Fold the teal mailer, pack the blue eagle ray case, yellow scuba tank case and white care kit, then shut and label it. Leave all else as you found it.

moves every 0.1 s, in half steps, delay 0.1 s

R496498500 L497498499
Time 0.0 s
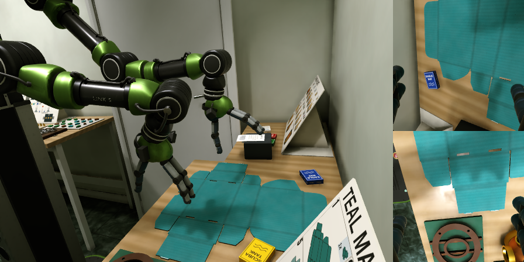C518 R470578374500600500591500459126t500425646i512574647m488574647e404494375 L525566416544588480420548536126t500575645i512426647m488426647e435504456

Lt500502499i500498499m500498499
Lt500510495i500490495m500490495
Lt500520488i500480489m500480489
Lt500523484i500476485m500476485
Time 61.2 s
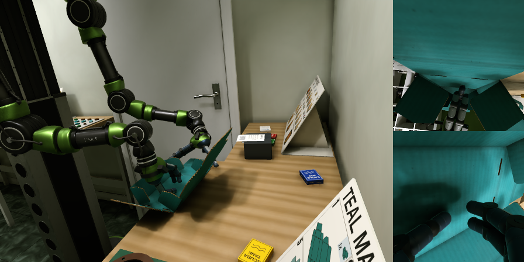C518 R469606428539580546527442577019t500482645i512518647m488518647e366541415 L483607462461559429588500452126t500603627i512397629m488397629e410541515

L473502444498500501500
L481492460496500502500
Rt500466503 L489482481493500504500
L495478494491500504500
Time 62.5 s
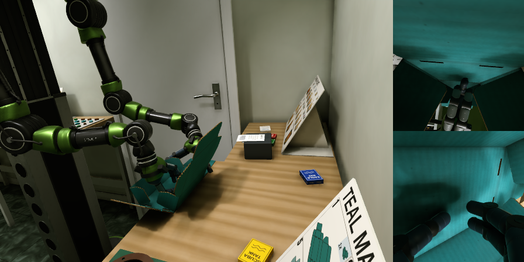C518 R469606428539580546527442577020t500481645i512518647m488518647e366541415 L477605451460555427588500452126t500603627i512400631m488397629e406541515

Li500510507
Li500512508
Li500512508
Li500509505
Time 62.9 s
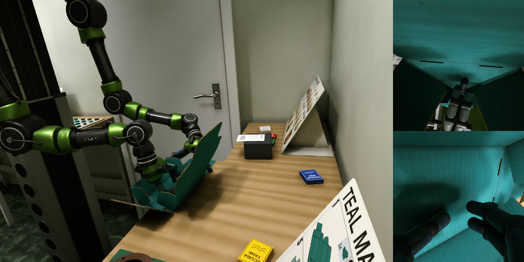C518 R469606428539580546527442577020t500481645i512518647m488518647e366541415 L477605451460555427588500452126t500603627i512415640m488397629e406541515

Lt500495504i500502501m500504503
Lt500491507i500505501m500507505
Lt500487510i500509503m500509507
Lt500490507m500507505
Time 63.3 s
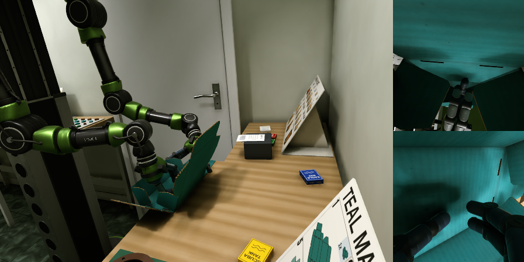C518 R469606428539580546527442577020t500481645i512518647m488518647e366541415 L477605451460555427588500452126t500599630i512419642m488402632e406541515

Lt500491505i500510504m500507504
Li500511505m500505503
Lt500491505i500516507m500509504
Lt500490505i500518507m500511504
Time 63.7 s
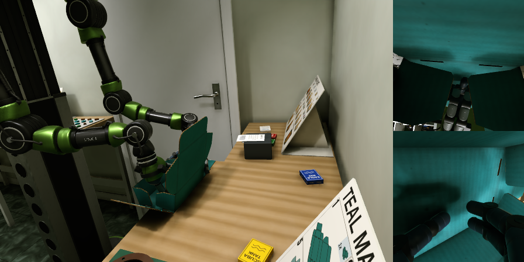C518 R469606428539580546527442577020t500481645i512518647m488518647e366541415 L477604452460555427588500452126t500590635i512423644m488410637e406541515

Lt500489506i500519506m500511505
Lt500489506i500518505m500509504
Lt500490505i500519505m500507503
Rt500468504 Lt500489506i500522504m500509504
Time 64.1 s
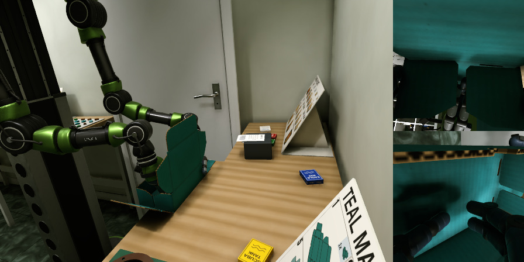C518 R469606428539580546527442577020t500481645i512518647m488518647e366541415 L477604452460555427588500452126t500583640i512428647m488422642e406541515

Lt500485507i500529502m500512505
Lt500482508i500529501m500514507
Li500532501m500513506
Lt500480508i500533502m500514505
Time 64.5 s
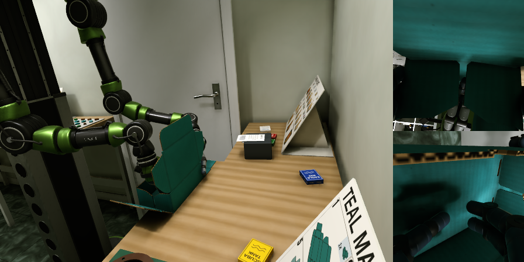C518 R469605428540580546527442577020t500481645i512518647m488518647e366541415 L477604452460555426588500452126t500581642i512431646m488430647e406541515

Rt500469504 Lt500480508i500531502m500515504
R501496497501500502500 Li500530502m500515504
R498472496
R493448495t500471503 Li500531502m500514504
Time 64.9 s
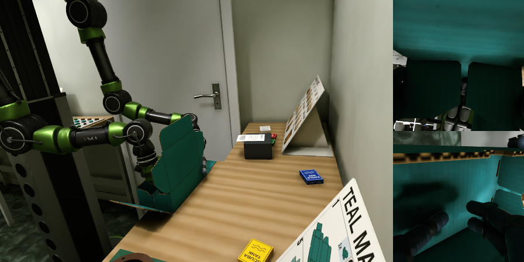C518 R469604428539580546527443577025t500476647i512518647m488518647e366541415 L477604451460554426588500452126t500582641i512433645m488432648e406541515

R486424489t500480501
R479404484504500498500t500494499i500503500m500503500
R468402467510498493500t500518498
R456416446519498489500t500498498i500505499m500505499
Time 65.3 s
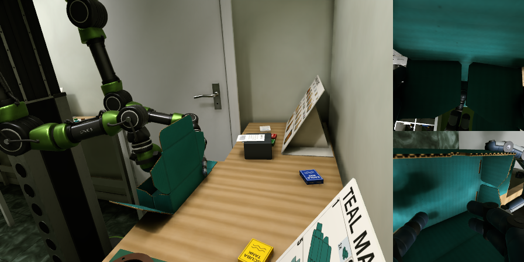C518 R467591426540579546527442577049t500454649i512519647m488519647e364541415 L478604451460554426588500452126t500583641i512433645m488432648e406541515

R445432424530498483500t500495498i500497498m500497498 Lm500515504
R438442415537498480500t500507498i500509500m500509500
R435450409538498477500t500513498
R434452412537498475500t500497499i500512501m500512501
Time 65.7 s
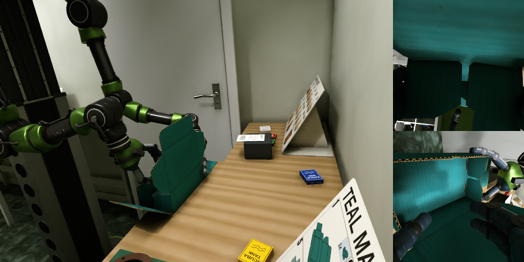C518 R458579414546566559520427566046t500461647i512524646m488524646e355542414 L478604451460554426588500452126t500583641i512433645m488432648e406541515

R434456412537498475500t500500499i500508500m500508500
R434460415537498475500i500506500m500506500
R434468415539498474500t500500499i500507500m500507500
R433476417538500473500t500496500i500507500m500507500 Li500531502m500515504
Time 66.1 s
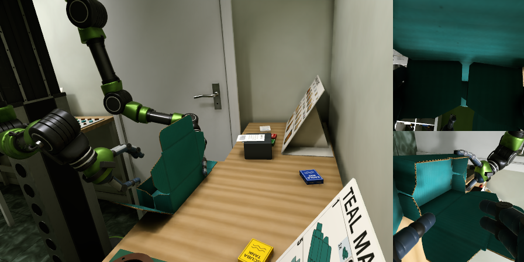C518 R446570397554541573506411545055t500463645i512535647m488535647e349542417 L478604451459554426588500452126t500583641i512434646m488433648e406541515

R434488419538500473500t500493500i500508500m500508500
R434498423538500473500t500496500i500504500m500504500
R435512427540500473500t500493500i500508500m500508500
R438522432540500473500t500496500i500505500m500505500
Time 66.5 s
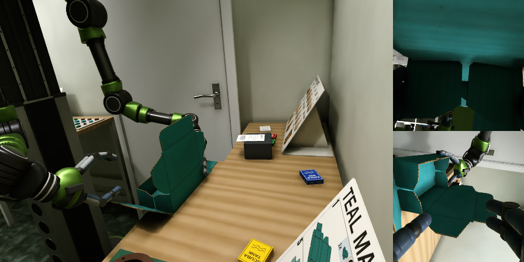C518 R436569385558517579492404527067t500457645i512542647m488542647e351542416 L478604451459554427588500452126t500583641i512434646m488433648e406541515

R441534438540500473500t500491500i500509500m500509500
R446546449537500475500 Li500532502
R465570470527502482500
R484584495515502490500
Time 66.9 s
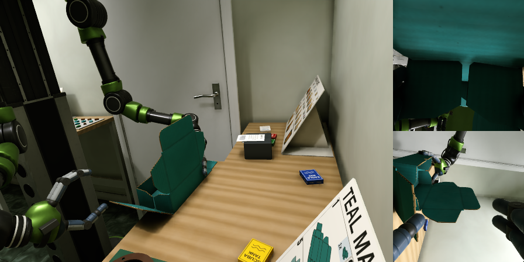C518 R426574375559489580477403503085t500448646i512550647m488550647e355542408 L478604451460554427588500452126t500583641i512434646m488433648e406541515

R496566506
R501536506500500500500
hold
hold
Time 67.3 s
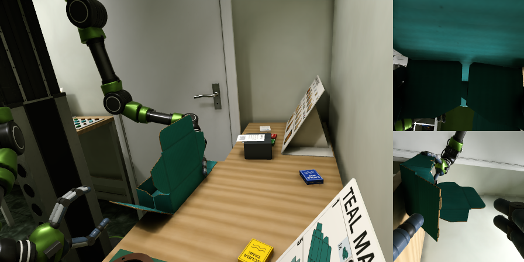C518 R425584375559483579474403499087t500447645i512551647m488551647e357541403 L478604451460554427588500452126t500583641i512434646m488433648e406541515

hold
R498498501
L498498501500500500500
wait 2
L498500501
hold
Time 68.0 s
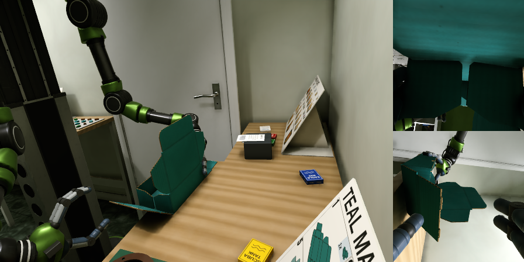C518 R425584374559484579474403499087t500447645i512551647m488551647e357541403 L478604451459554426587500452126t500583641i512434646m488433648e406541515

R505508515 Lt500488506i500518503m500508503
R520526546499504498500 Lt500499500i500502500m500501500
R535536572499506498500 Lt500501499i500498500m500499500
R543534584500508500500 Lt500502499i500497500m500498500
R547520577502508499500 Lt500503498i500496500m500497499
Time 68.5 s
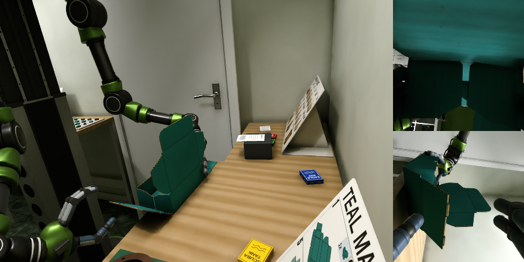C518 R428588380560484578474403500087t500447645i512551647m488551647e356541406 L477604451459554426587500452126t500585640i512432645m488431648e406541515

R548512570504508498500 Lt500503497i500494500m500493496
R547504559504504498500 Lt500502498i500488497m500491495
R547496546503494496500 Li500491497m500490495
R541490529500490496500 Li500495498m500492496
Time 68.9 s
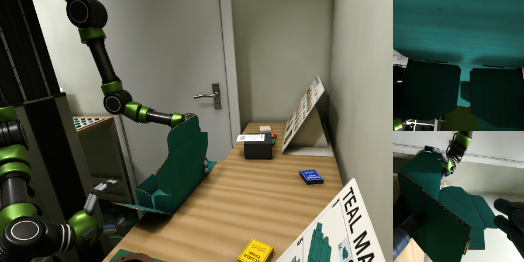C518 R438591394563482576473404499087t500447645i512551647m488551647e354542412 L478604451459554427588500452126t500589636i512422644m488422644e406541515

R525492515 Lt500497502i500502501m500501501
R510496506499496498500 Lt500493504i500506503m500507503
Lt500489506i500509504m500511505
Lt500490505i500508503
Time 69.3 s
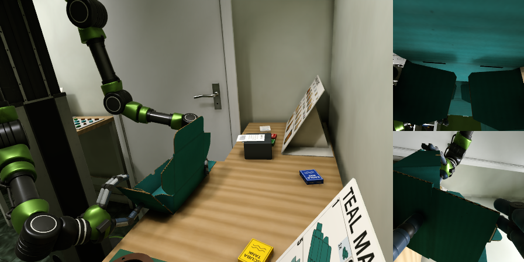C518 R442590397559481579471404498087t500447645i512551647m488551647e356542410 L478604451460554427588500452126t500588637i512422644m488419642e406541515

R498498501 Lt500490505i500508503m500509504
Li500507503
Lt500496502i500504502m500504502
R497498499 Lt500500501i500502501m500501501
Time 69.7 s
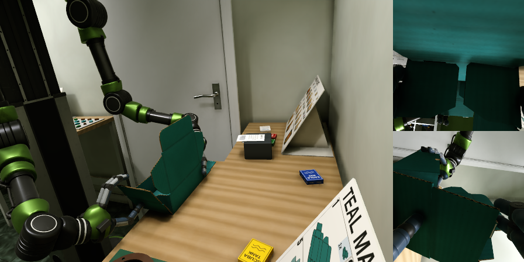C518 R442590397559481579471404498087t500447645i512551647m488551647e356542410 L478604451460554426588500452126t500580642i512428647m488427646e406541515

R495498498 Lt500501500i500501501m500499500
Lt500501500m500499500
Li500500501
Rt500501500 Li500500499
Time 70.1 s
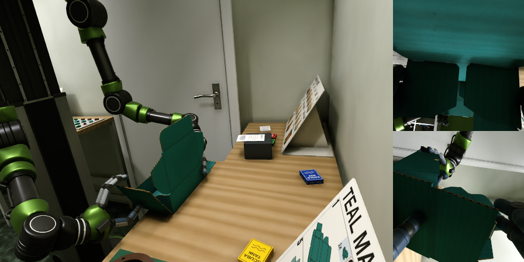C518 R442589396559481579471404498087t500447645i512551647m488551647e356542410 L478604451460554426588500452126t500582641i512428647m488425646e406541515

hold
R499498503 Lt500499500i500500499
R505492511499490498500 Lt500500499i500499500
R513484522496476495500t500502501i500499500m500499500 Lt500500501
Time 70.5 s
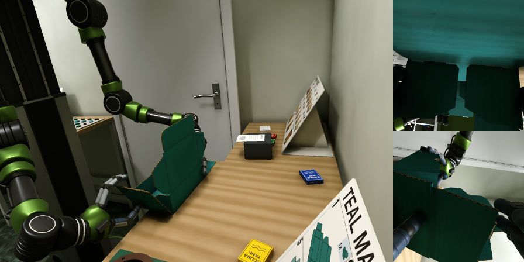C518 R442589396559481579471404498087t500447645i512551647m488551647e356542410 L478604451459554427588500452126t500583641i512427646m488425646e406541515

R519484529491470495500t500504500i500498500m500498500
R520490532487474497500t500507500i500495500m500495500 Lt500499501
R516500528486484503500t500510500i500492500m500493500
R511508519485494505500t500511500i500491500m500491500
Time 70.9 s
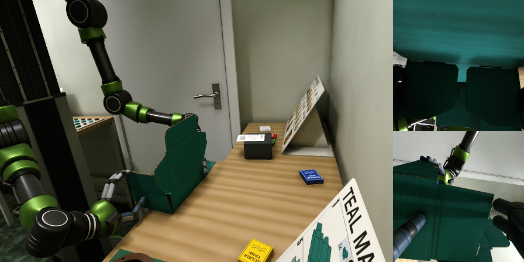C518 R445588401546484588470405498079t500452645i512548647m488548647e359541407 L478604451459554427588500452126t500584641i512426647m488424646e406541515

R506514513484500508500t500510500i500492500m500491500
R504516509484504508500t500510499i500491499m500490499
R505514511478506511500t500509499i500491499m500491499
R506510513476508514500t500496500i500501500m500501500
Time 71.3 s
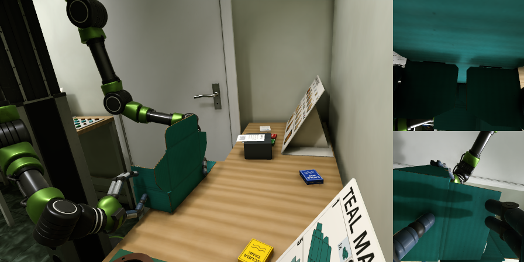C518 R446590403545494589474404507059t500463645i512539647m488539647e358541408 L478604451459554427587500452126t500584640i512426647m488424645e406541515

R505504515467512519500t500492501
R505496515460514522500t500493501i500501500m500501500
R504494518454514525500t500492501i500503500m500503500
R507494519450516525500t500495500i500503500m500502500
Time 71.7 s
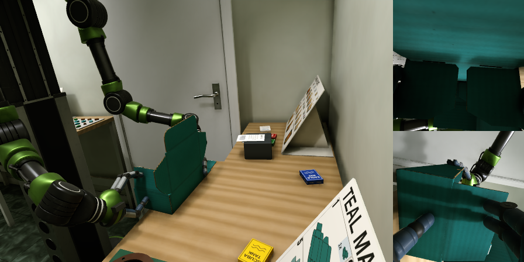C518 R447592405550515586485404525061t500460645i512538646m488538646e353542414 L478604451459554427587500452126t500584640i512426647m488423645e406541515

R507496519450516525500t500499500i500504501
R509500518450516525500t500502500
R511502517451516526500
R511504519451516526500i500500501m500499500
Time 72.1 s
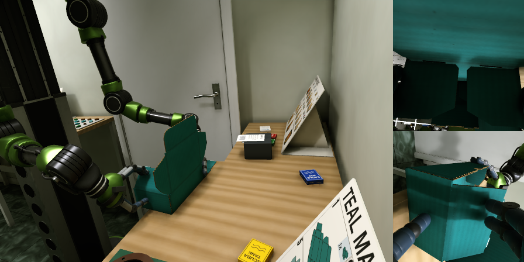C518 R448592408552546572502415553067t500457646i512541647m488540646e345542419 L478604451459554427587500452126t500584640i512426647m488424645e406541515

R511508517450516525500t500502500i500498500m500498500
R510514515450516525500t500505499i500495499m500495500
R508518512450516525500t500509499i500492499m500493500
R509520509450516525500t500511498i500489499m500491499
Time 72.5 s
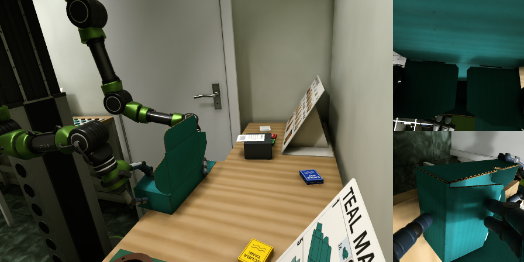C518 R450594410548572550520436574063t500460646i512541647m488538646e343541417 L478604451459554427587500452126t500584640i512426647m488424645e406541515

R505514506460512518500t500511498i500489499m500491499
R504508503t500498501i500497500m500502500
R501502502491502504500t500495502i500500501m500505501
Rt500494502
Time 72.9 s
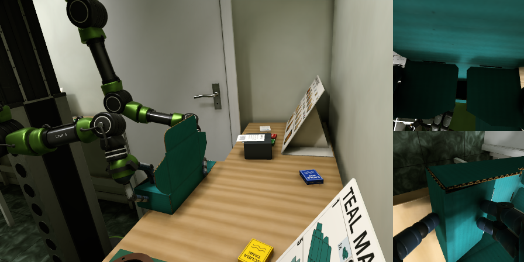C518 R451597410542587527532458585047t500468644i512534646m488530646e347542415 L478604451459554426588500452126t500584640i512426647m488424645e406541515

R498500501t500498501
hold
Rt500501499
Rt500503499m500497500
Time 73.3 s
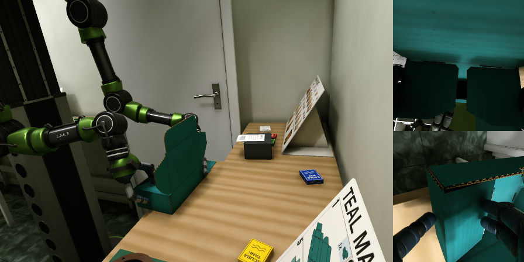C518 R452597410541587526532459585055t500463646i512536647m488535647e348542415 L478604451460554426588500452126t500584640i512426647m488424645e406541515

R498506501491504504500t500503499i500498499m500498499
R500512500480506510500t500506499i500495499m500496499
R502514499472508511500
R501516497474508511500
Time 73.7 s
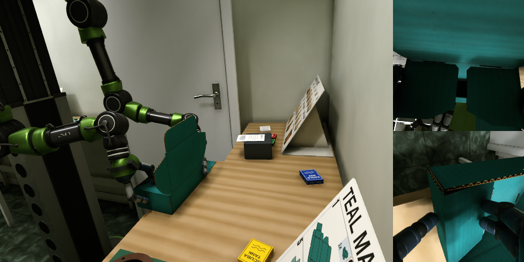C518 R452598410540589522535463586050t500467645i512535646m488532646e349542415 L478604451460554426588500452126t500584640i512426647m488424646e406541515

R500514496478506509500
R497514495481506507500
R496516493483506506500
R497518495485504505500t500503500i500494500m500496500
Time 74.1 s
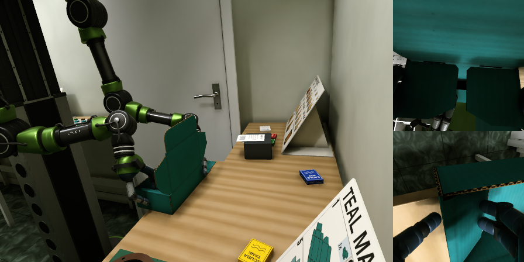C518 R452601409535593507540478589045t500470645i512533646m488531646e353542415 L478604451459554426588500452126t500584640i512426647m488424646e406541515

R498526496486504507500
R499532498484506508500t500503500m500496500
R498528501486506507500t500503500i500495500m500497500 Lt500497502i500494497m500496498
Rt500504500m500497500 Lt500498501i500493496m500495497
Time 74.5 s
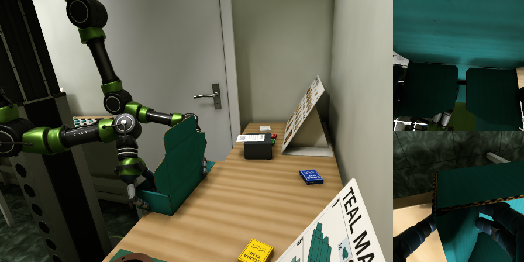C518 R451605408531595498543488589039t500472645i512529646m488527646e356542416 L478604451459554427588500452126t500583641i512426647m488425646e406541515

Ri500495500m500497500
Rt500505499i500495500m500496500
Rt500507498i500494499m500496499
Rt500508498i500494499m500495499
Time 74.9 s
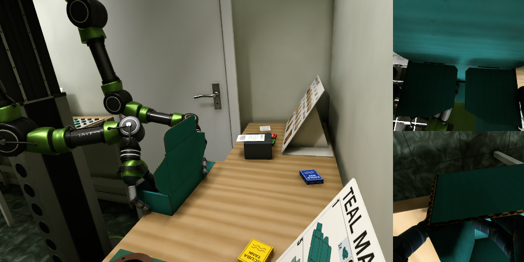C518 R451606408530595494545492589034t500474645i512526646m488524646e358542416 L478604451460554426588500452126t500582642i512420643m488420643e406541515

R500500500502498499500t500508498i500494499m500495499
R499500498507498496500t500507498i500493498m500494499
R496500497511496495500t500508499i500492499m500493499
R496498495515494490500t500508498i500493498
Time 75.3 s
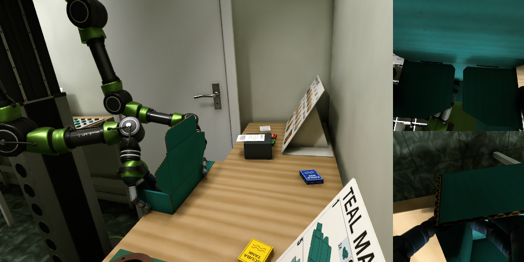C518 R452607408530595496544490589025t500479643i512522646m488520645e357542416 L478604451459554426588500452126t500582642i512419643m488420643e406541515

R495498494517494489500t500509498i500492498m500492498
R494498492519494489500t500510497i500491497m500491497
R495498494520494490500t500510497i500490497m500490497
R495498494518494491500t500510497i500489497m500489497
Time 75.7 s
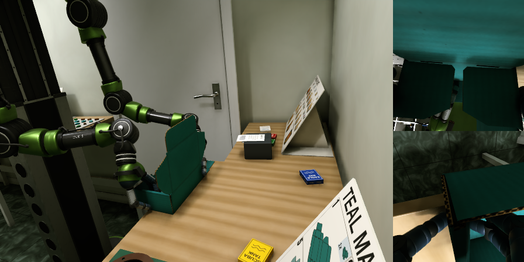C518 R451607408535594505541480589021t500482643i512521646m488519646e353542415 L478604451460554426588500452126t500582642i512419643m488419643e406541515

R495500494515494490500t500511497i500488497
R496500495t500511496m500488496
R497500499501500497500i500488496m500487495
R499502503487504506500
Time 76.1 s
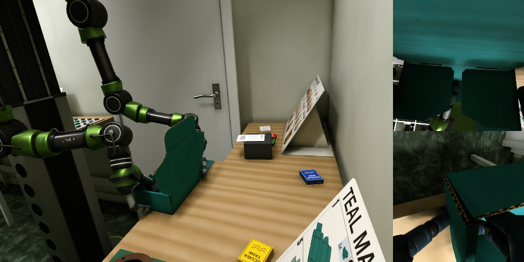C518 R451607407539591515536470588020t500483643i512521646m488519646e349542415 L478604451459554427588500452126t500582642i512419643m488419643e406541515

R500502504478508513500
R500504504470510517500t500511496i500487495
R500506504472510516500t500514495i500485495m500485495
Rt500516494i500484495m500484495
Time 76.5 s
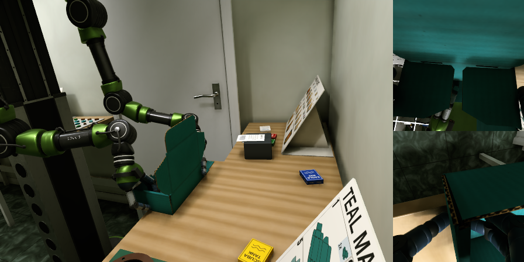C518 R451607407535594504541481589020t500482643i512520646m488519646e353542415 L478604451459554427588500452126t500582642i512419643m488419643e406541515

Rt500518492m500484494
Rt500519492
Rm500485495
hold
